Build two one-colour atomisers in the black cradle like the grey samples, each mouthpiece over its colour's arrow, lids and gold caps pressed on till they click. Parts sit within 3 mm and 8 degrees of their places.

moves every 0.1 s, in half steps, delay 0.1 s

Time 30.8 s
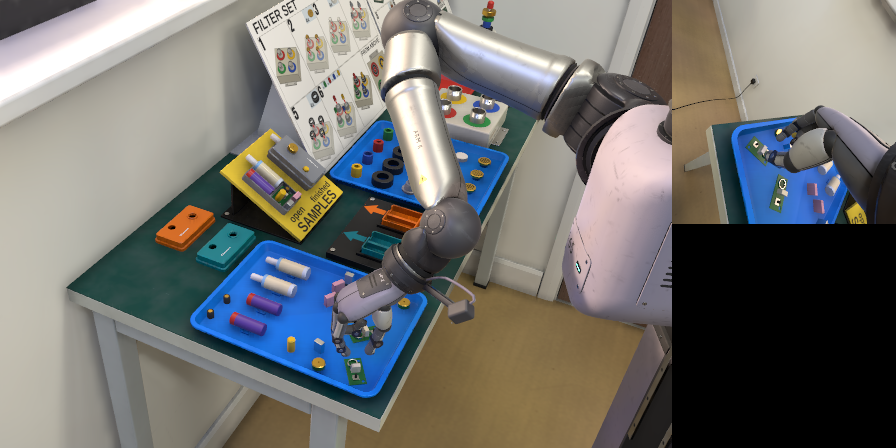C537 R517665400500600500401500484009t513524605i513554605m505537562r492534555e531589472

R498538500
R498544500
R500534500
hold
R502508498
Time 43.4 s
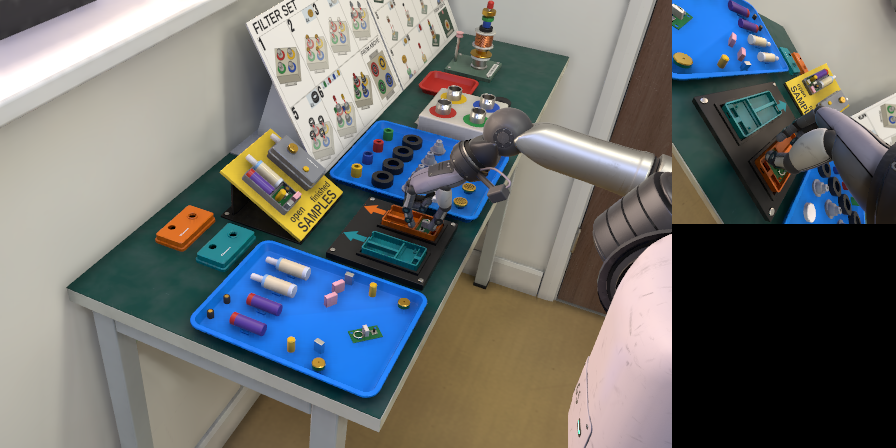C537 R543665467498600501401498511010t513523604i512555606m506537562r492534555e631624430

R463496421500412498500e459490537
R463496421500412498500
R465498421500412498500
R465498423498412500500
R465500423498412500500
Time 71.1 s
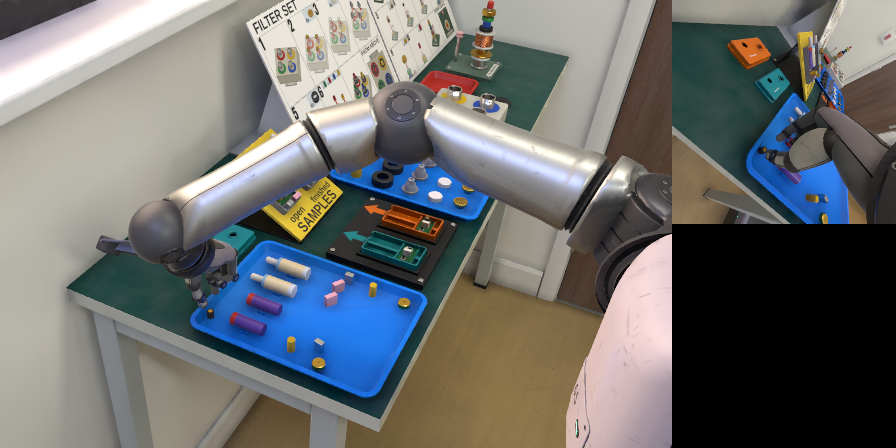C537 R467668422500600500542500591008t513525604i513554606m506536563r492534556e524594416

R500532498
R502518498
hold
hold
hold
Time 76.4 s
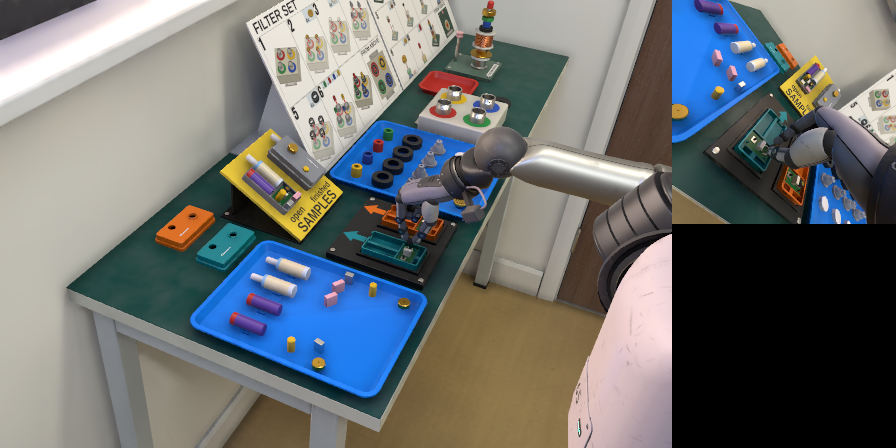C537 R538664459497600501409497542000t513530605i513547606m506536557r492535550e632626428

R498502498
hold
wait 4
R496498498
hold
R496500500
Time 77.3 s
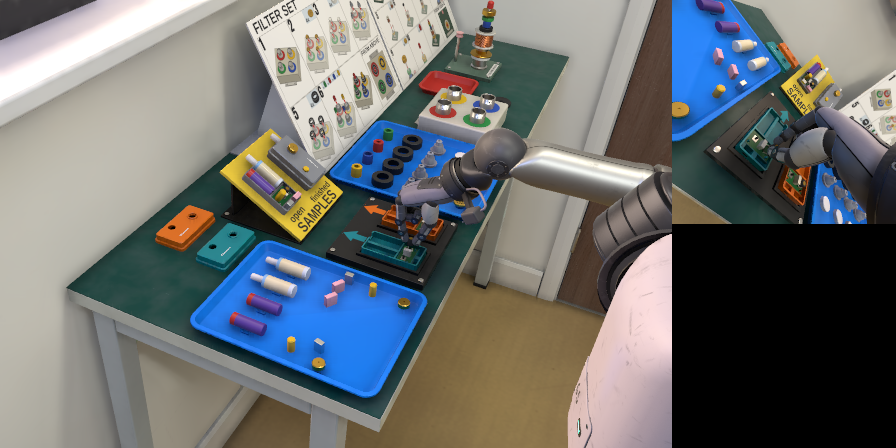C537 R538665459497600501409497542000t513530605i513547606m506536557r492535550e632626428

R498500500
Rt502506498i501494498m500500501
hold
hold
R498506498
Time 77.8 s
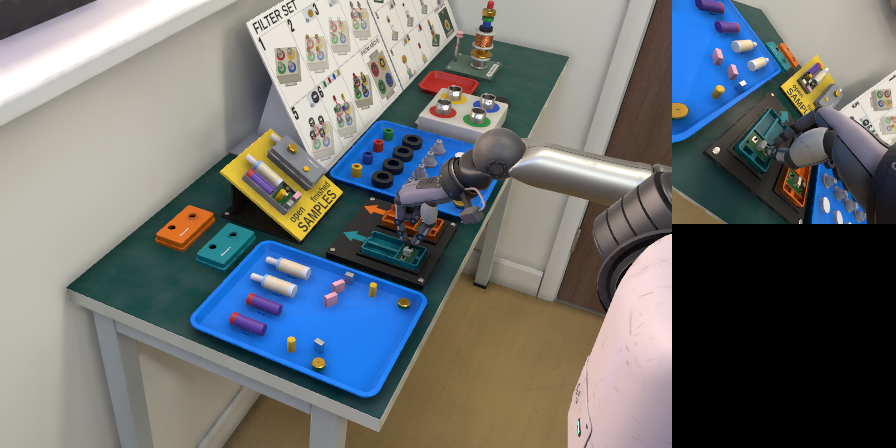C537 R538665459497600501409497542000t514530604i514547606m506536557r492535550e632626429

R498514496502500502500
R498516496
R500512498
R498508498t500506499
R498506498
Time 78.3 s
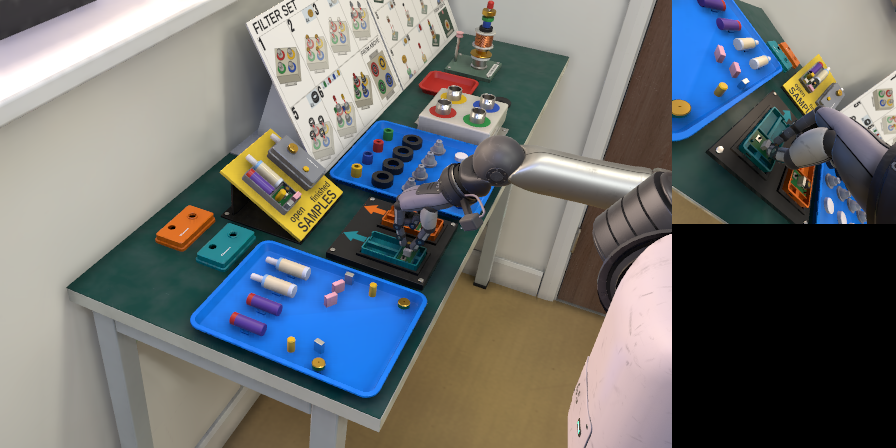C537 R538667459496600502409496542000t514530604i514547606m506536557r492535550e633626428

R498504498
hold
hold
hold
Rt500503499i501497499
Rt500499500i500499500
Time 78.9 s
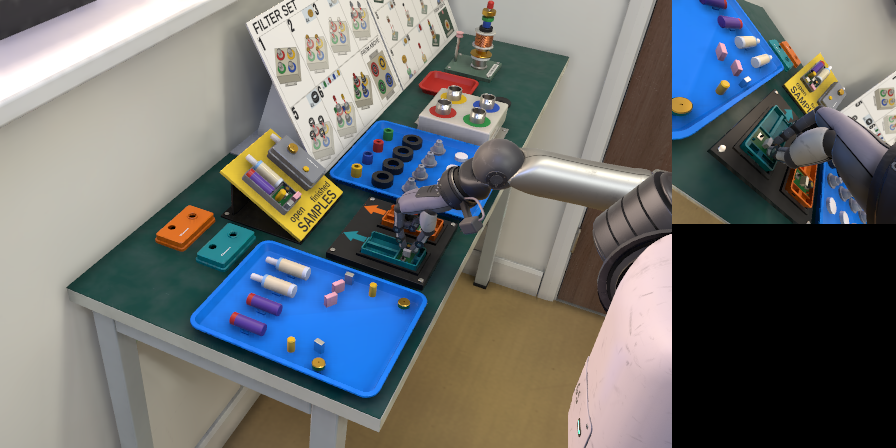C537 R538668459496600502409496542000t514530605i514547606m506536557r492535550e633626428

Rt500498500i500501500
Rt500497500i499503500
Rt500496500i499504500
Rt500496500i499506500m500500501r500500501
Rt500498500m500500502r500499503
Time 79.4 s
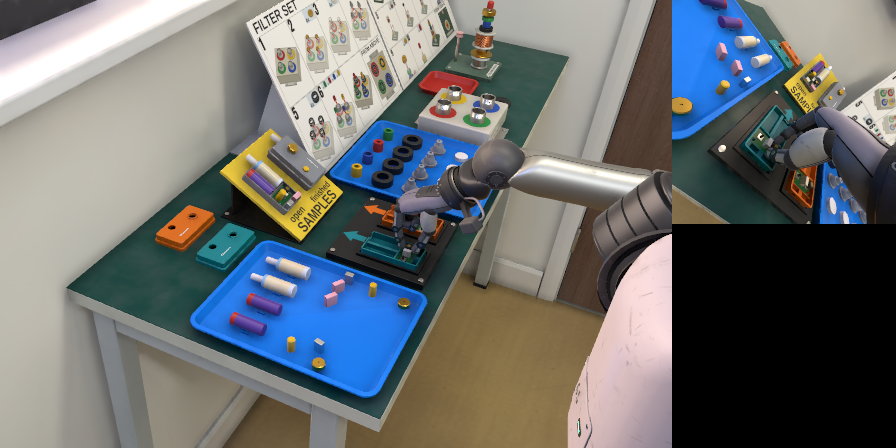C537 R538668459496600502409496542004t514526605i513550606m506537558r492535550e633626428

Rt499500499i500502499r500499504
Rm500500502
Rm500500502r500500502
R498498500
R498494500m500500502r500500501
R498488500
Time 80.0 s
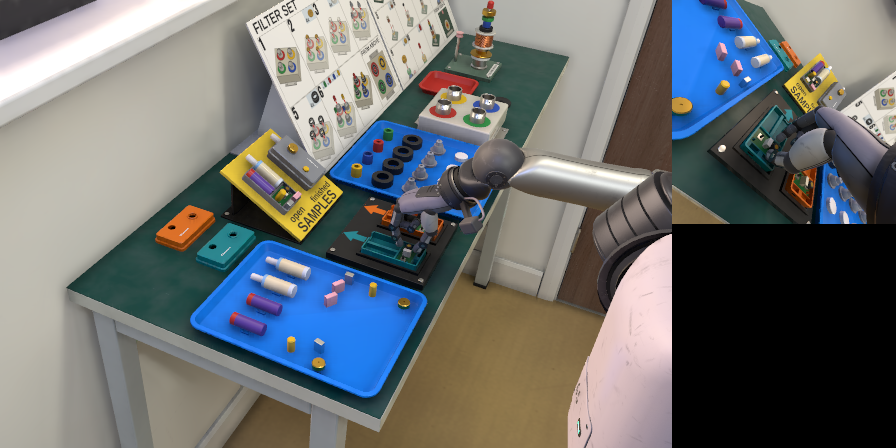C537 R538668459496600502409496542007t513525604i513554605m506536561r492534555e632626428

R500482498
R500482498
hold
hold
hold
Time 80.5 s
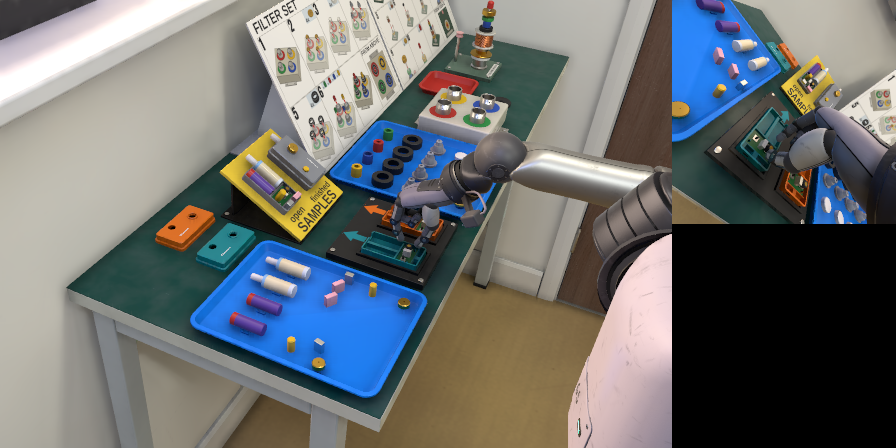C537 R538665459496600502409496542008t513525604i513554605m506536562r492534555e633626428

hold
R489496491498504498500t500501500i500499500
R478492483498510498500t500504499i500496499m500500498r500500498
R457488469498522498500t500501500i500499500m499500500r499500500e466506528
R439488454500534498500t500503499i500496499m500500499r500500499
R415492435498546498500t500499500i500500501m500500501r500500501
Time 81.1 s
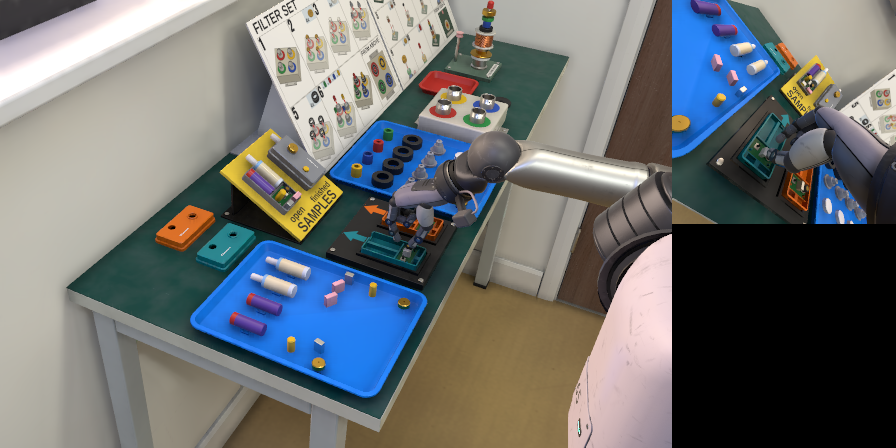C537 R535664456497600501412497547004t513527604i513552605m506536561r492534554e630626430

R400494426498554498500t500502499i500497499m500500499r500500499
R404496428498554498500t500502500m500500498r500500498
R419496440500548498500t500499501i500502500m500500501r500500501
R443496457500538498500
R461496471500526500500
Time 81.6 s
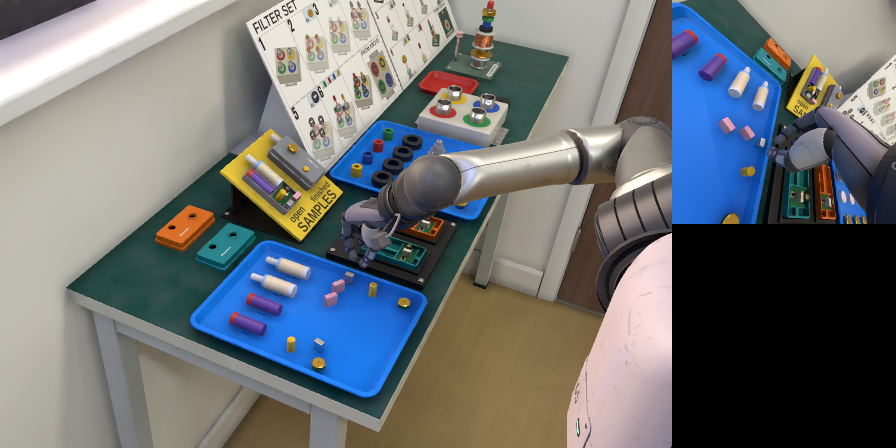C537 R515664441500600500435500576003t513528604i513550604m506536561r491534554e598605451

R476498481500516500500
hold
hold
hold
R500498498
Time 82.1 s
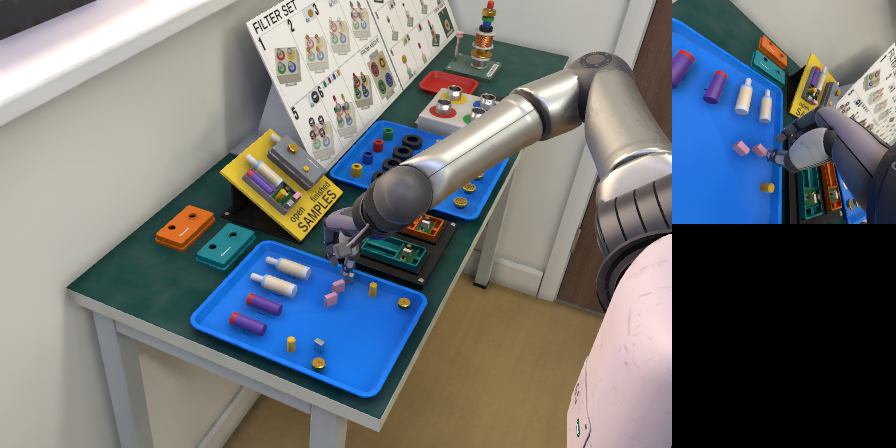C537 R511663438500600500443500582005t513526604i513552605m506536562r492534556e589596452

hold
R500506498
R502524498
R502538498
R502538498
R500528498
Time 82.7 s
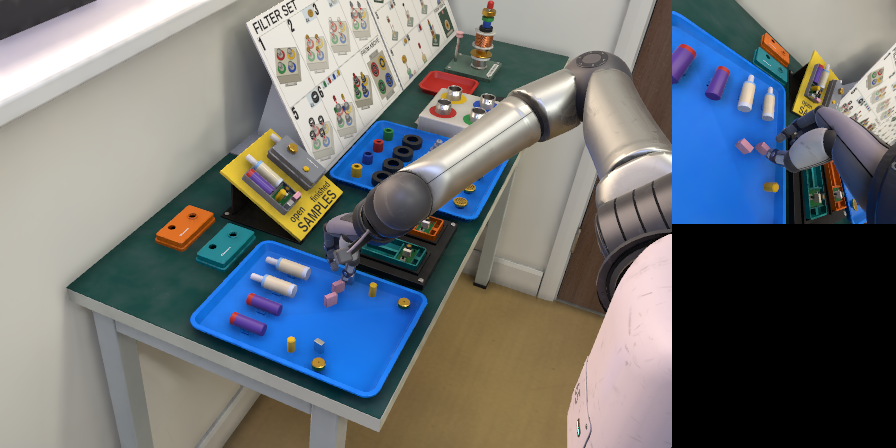C537 R511667438500600500443500582005t513526604i513552605m506536562r492534556e588595452

hold
R500506498
hold
hold
hold
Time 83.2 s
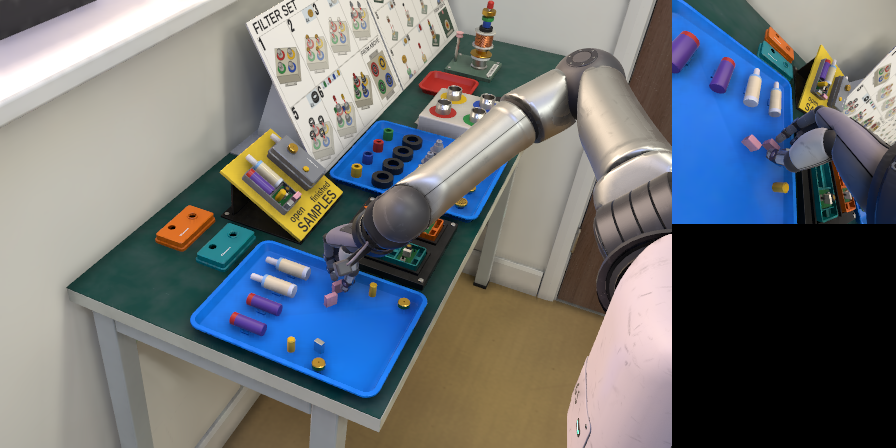C537 R511671438500600500443500582005t513526604i513552605m506536562r492534556e586595452

Rt500505500i500496500
hold
hold
Rt500504500i501496500
Rt500501500i500499500
Rt500504498i500496498m500500498r500500498
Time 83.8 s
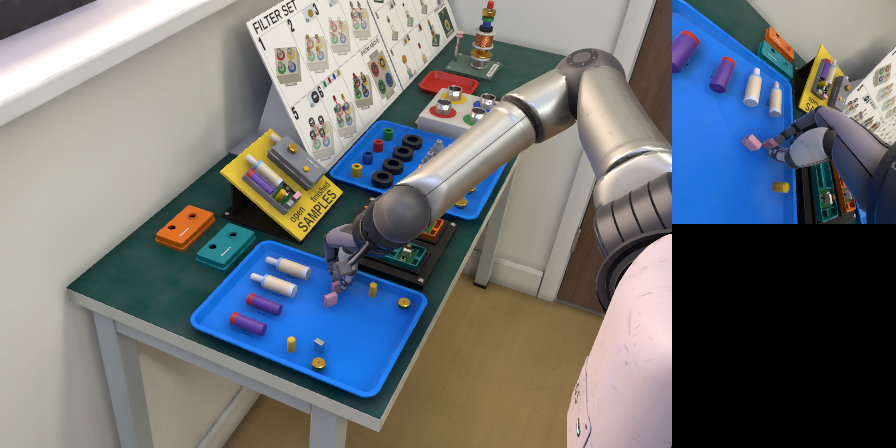C537 R511671438500600500443500582000t513531605i513549605m506536562r492534556e586595452

Rm500500497
Rt501506498i501495498r500500497
Ri501495499m500500497
Rr500500498
Rt500505499m500500498r500501498
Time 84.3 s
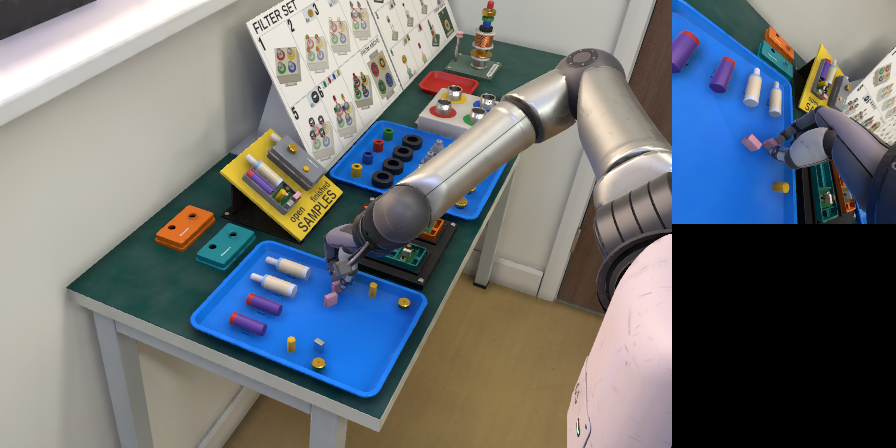C537 R511671438500600500443500582000t513532604i514548605m506537559r492534553e586595452

hold
hold
R498488498
R500474498
R512450503500498500500
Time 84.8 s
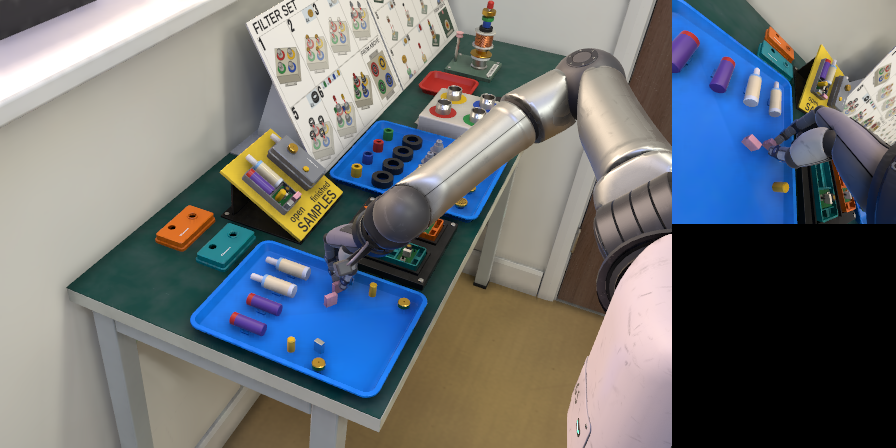C537 R511670438500600500443500582000t513532604i514548605m506537557r491535551e587595452

R525430509500494500500
R546434518498486502500e624638473
R567450528500480502500e635660446
R587468545500476500500e638648420
R605482567502470498500e637620398
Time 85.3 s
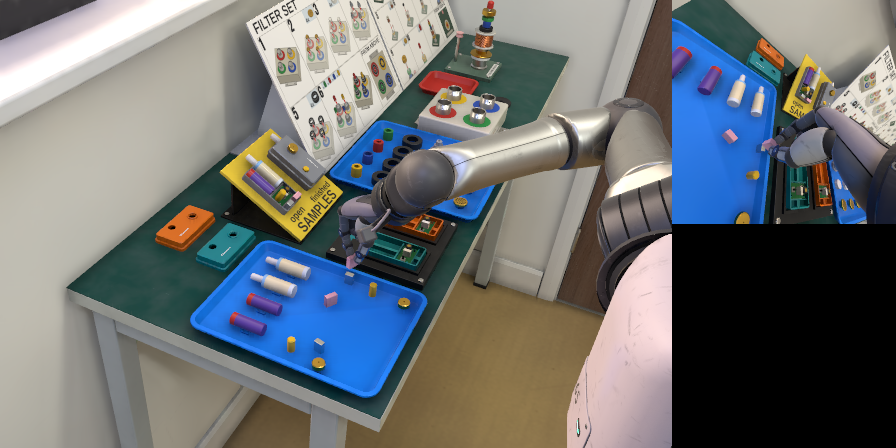C537 R517659441499600499437500578000t512532604i514548605m506537557r491535551e605614448

R619494587502464498500
R620506607502460498500
R611516616502458500500e576526418
R591528618504462500500e544510449
R570536607504468500500t502505499m500500499r500500499e519504476
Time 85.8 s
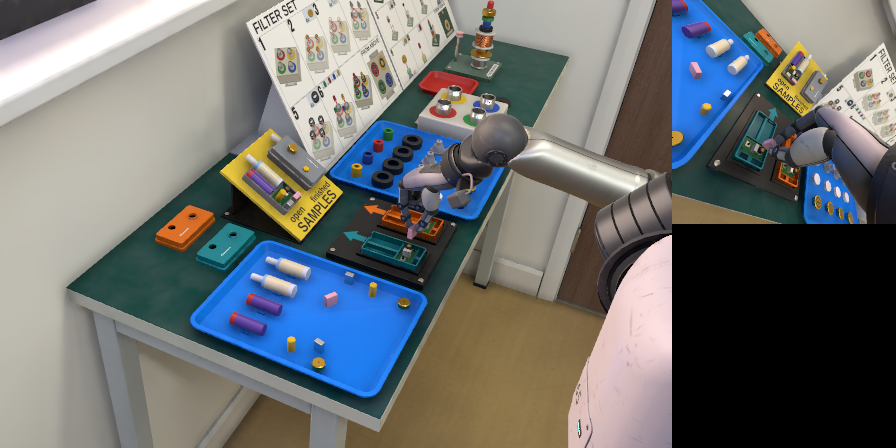C537 R541658459500600498419501559000t512532604i514548605m506537557r491535551e630632427

R547534582502476500500
R528526556502484500500
hold
R503504510
hold
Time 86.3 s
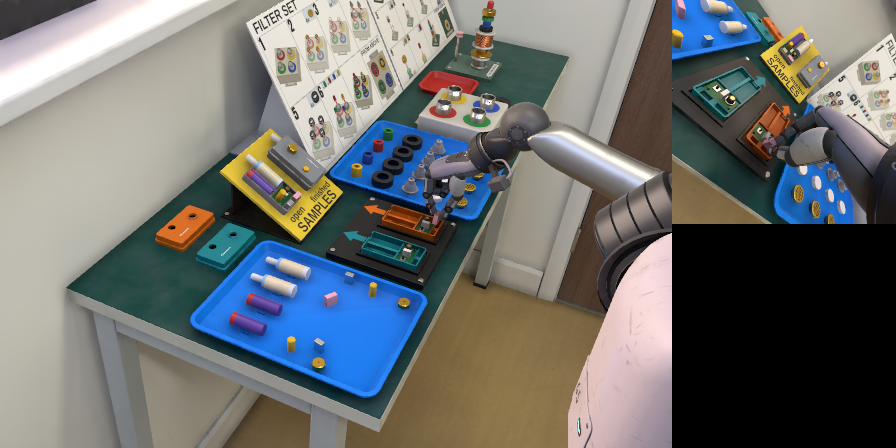C537 R551664476499600499410499544000t514532605i514548605m506537557r491535550e632632425

hold
R498506498500498498500
R500510498500496498500
R502510498
R504506500
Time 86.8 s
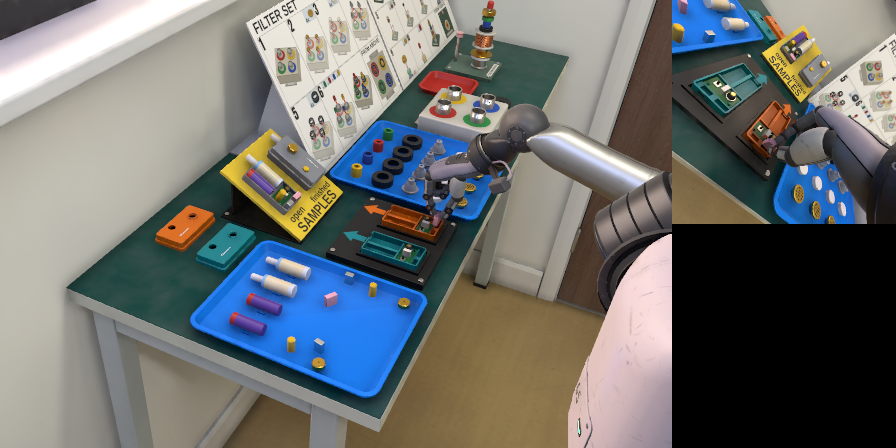C537 R551665477500600500410500543000t514532605i514548605m506537557r491535550e632632425

R506502501
R506500501
R502502500
R500504498
R496506498
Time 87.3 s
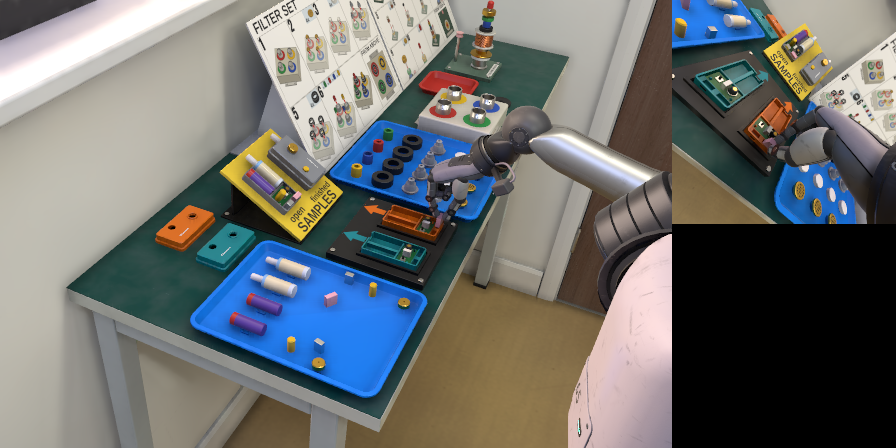C537 R553666477500600500409500542000t514532605i514548605m506537557r491535550e633632424

hold
R496502498
hold
hold
hold
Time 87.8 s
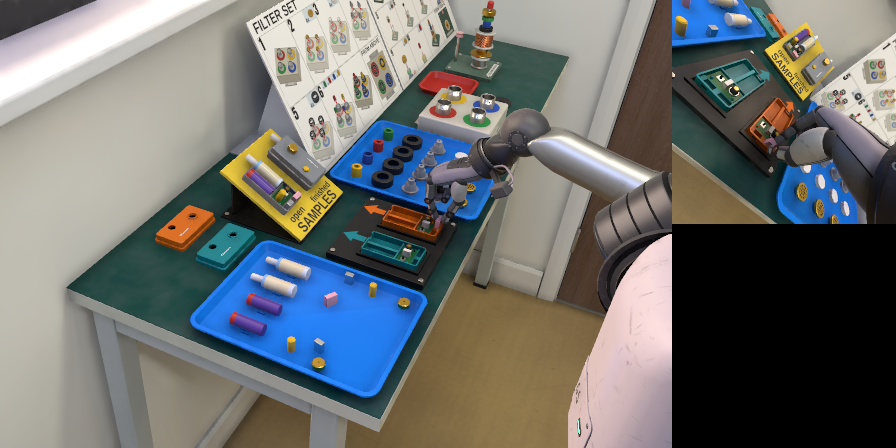C537 R552667477500600500409500542000t514532605i514548605m506537557r491535550e633632424

Rt500503499i500498499
Rt500501500i500499500
Rt500498500i500501500
Rt500497500i500503500
Rt500497500
hold
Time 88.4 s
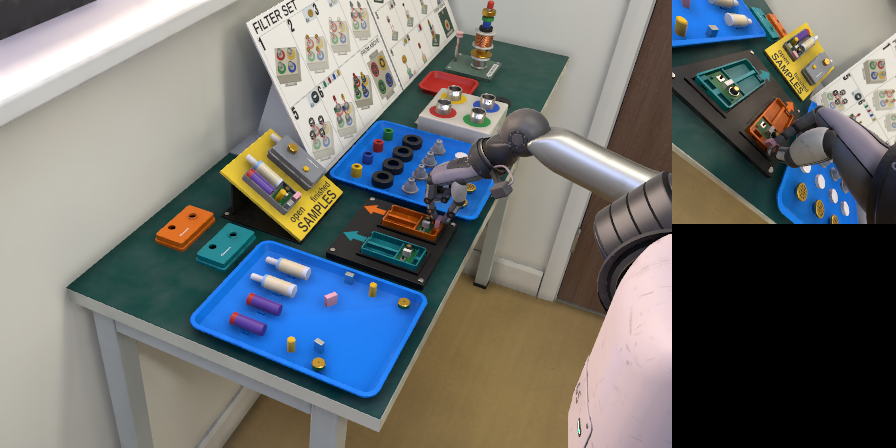C537 R552667477500600500409500542001t513530605i514550605m506537557r491535550e633632424

Rt500498500m500500502r500499502
Rm500500504r500499504
R498498498m500500504
R498494498t499500500m500499503r500500503
R498488498m500500502r500500502
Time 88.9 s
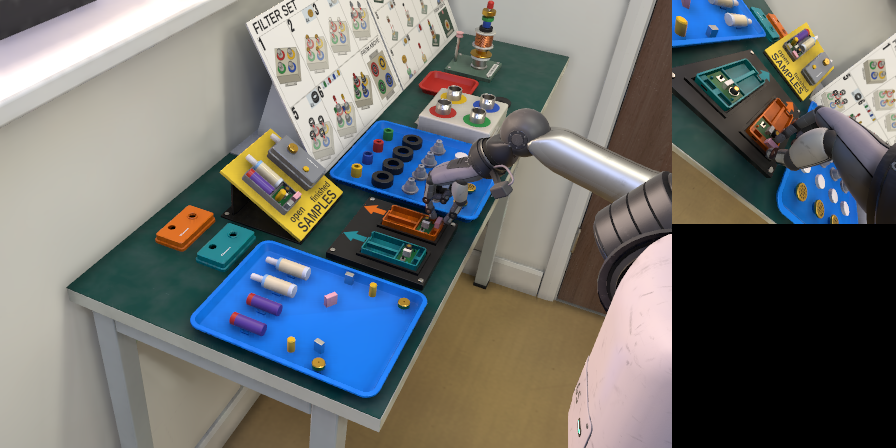C537 R552667477500600500409500542004t513527605i514552605m506536560r492534553e633632424

R498482500
R498482500i499500500
hold
hold
hold
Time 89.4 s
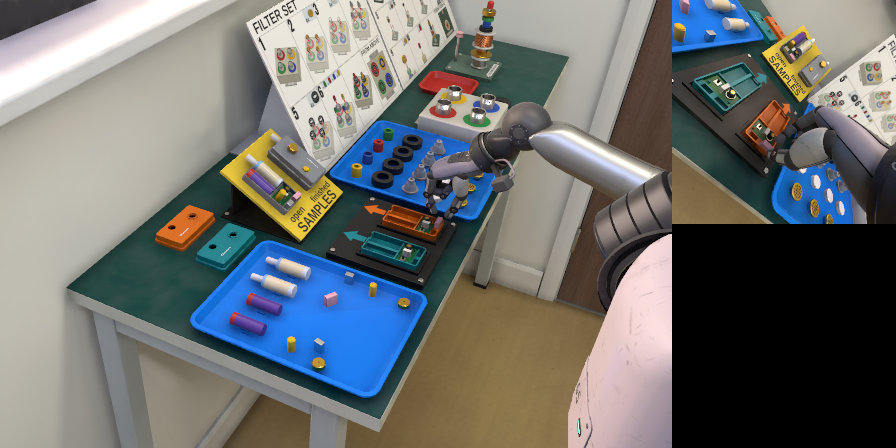C537 R552664477500600500409500542004t512527605i513552605m506536562r492534555e633631425

hold
R491498489500494500500t500494500i500505500
R481498478500486500500e493504505
R461496457500474500500e488502513
R441496439500462500500e481498522
R419496418500448500500e472488535
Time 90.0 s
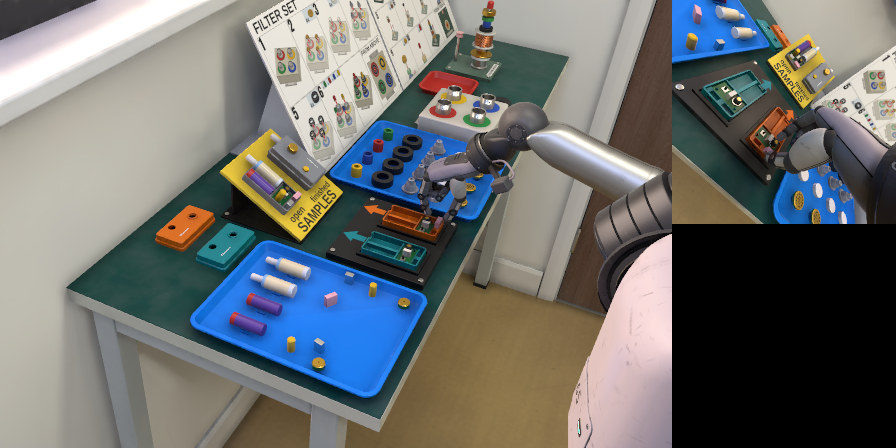C537 R549664474500600500407500536012t512522605i513556605m506536562r492534555e632631426

R405496402500438500500e460484546
R396498393500432500500e447476556
R394498389500430500500e432468564
R393500386500428500500e419454571
R394498389500430500500
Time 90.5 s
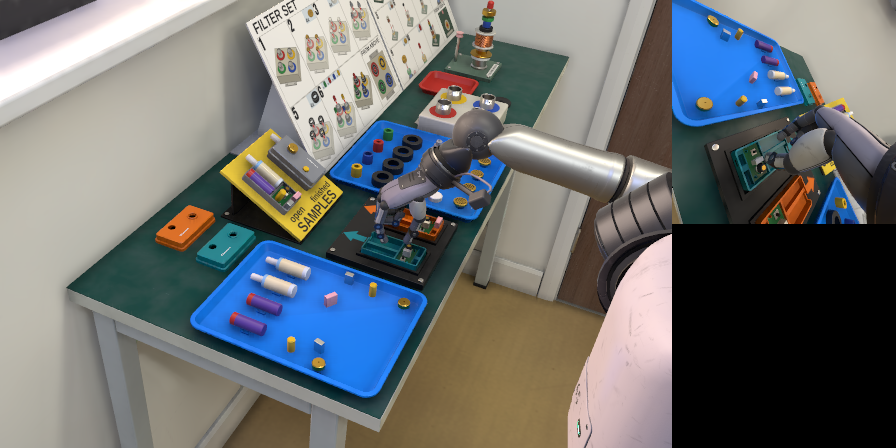C537 R528663451500600500401500487012t512521605i513557605m506536562r492534555e619625439

R405498398500436500500
R418498414500446502500
R439500436498460502500
R461500457498474502500
R479500477500486500500
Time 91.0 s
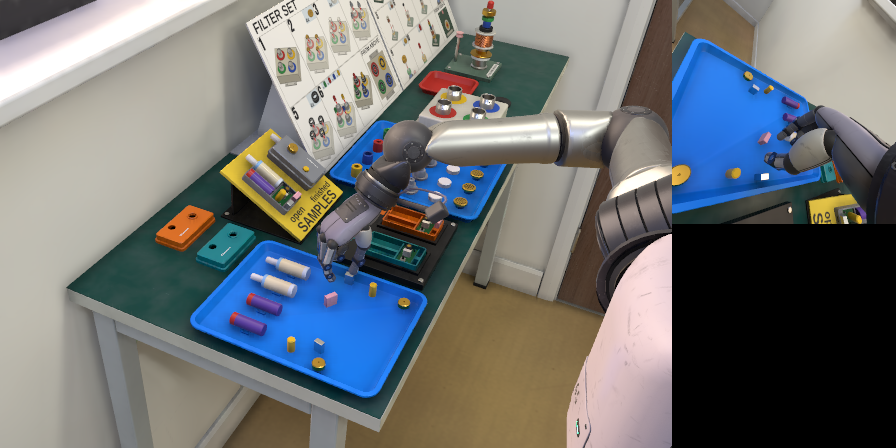C537 R510664433501600500415501448012t512521605i513557605m506536562r492534555e600608450

hold
hold
R500498498
hold
hold
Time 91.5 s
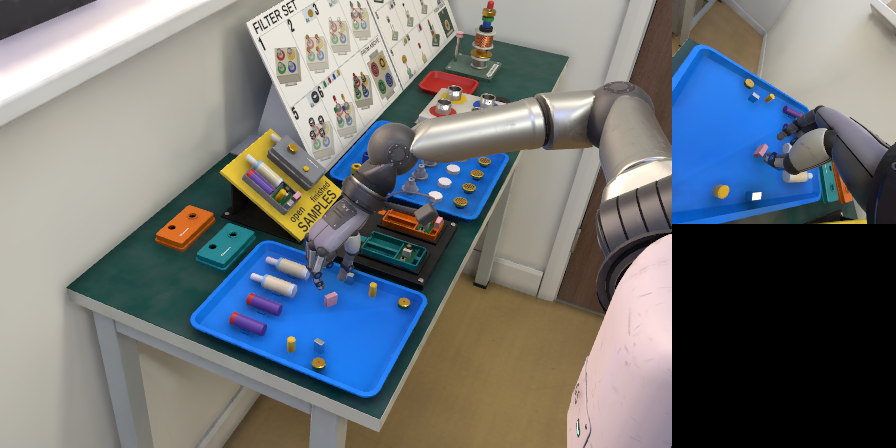C537 R508664431501600500417501444012t512521605i513557605m506536562r492534555e598605451

R500518498
R500538500
R500544500
R500534500
R500518498
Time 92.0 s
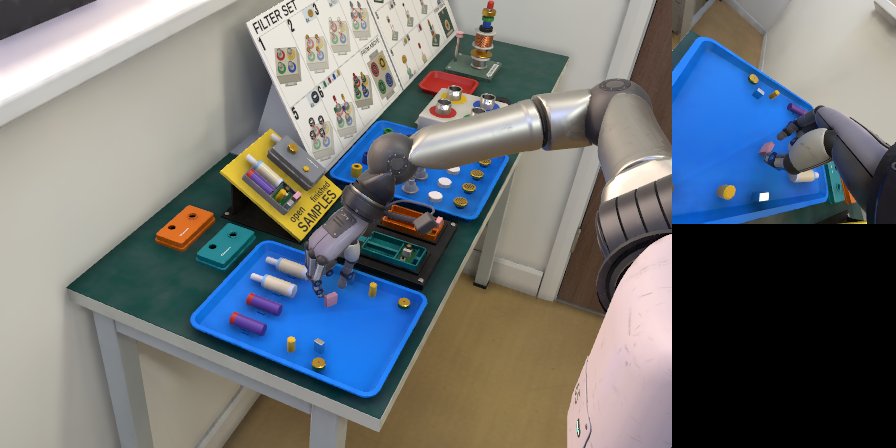C537 R508668431501600500417501444012t512521605i513557605m506536562r492534555e597604451

hold
hold
hold
Rt500506500i500496500
Rt500507500i500495500
Ri500495500
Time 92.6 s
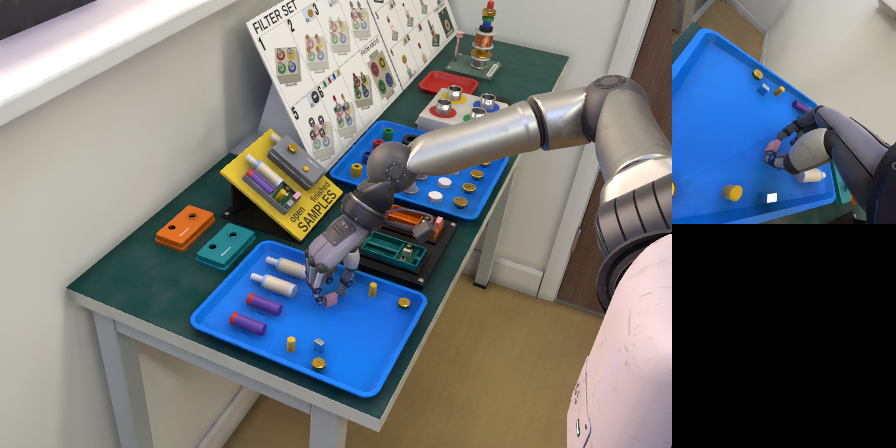C537 R508671431500600500417500444011t512522605i513556605m506536562r492534555e596603451

Rt500502499i500499499
Rt501506498i501495498m500500499r500500499
Rm500500497r500500498
hold
Rm500500497r500500498
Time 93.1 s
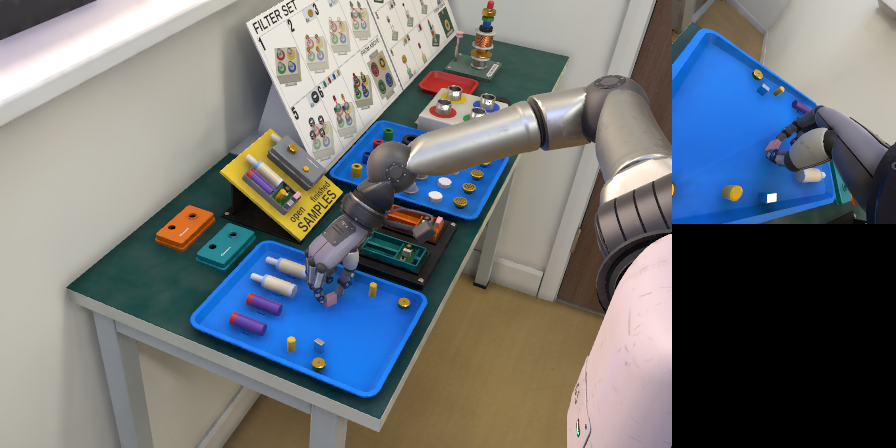C537 R508671431500600500417500444006t513527604i513553605m506537560r492534554e596603451

Rt500504499m500500498r500500498
Rm500500498
hold
Rr500501499
hold
R500492498
R500480498
